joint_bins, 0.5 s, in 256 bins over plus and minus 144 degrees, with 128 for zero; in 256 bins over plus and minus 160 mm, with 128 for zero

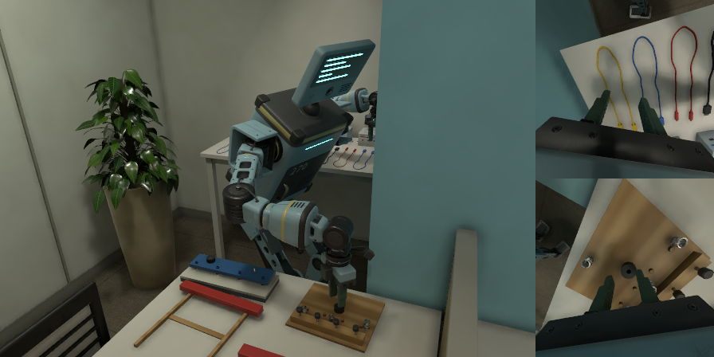R joints 109 56 -81 76 -96 86 -44, 580 -432 798, 0 0 -100, 90 -43 0, 38. L joints 125 145 -75 139 -79 103 -102, 115 522 931, -1 1 -100, -99 13 1, 50. Torso joints 340. Base. Camera 1120 -1198 1547, -67 64 -38, 71 71 -5

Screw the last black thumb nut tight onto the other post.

128 126 128 126 128 128 126 88 128 128 128 128 128 128 128 117 128 128 128 128
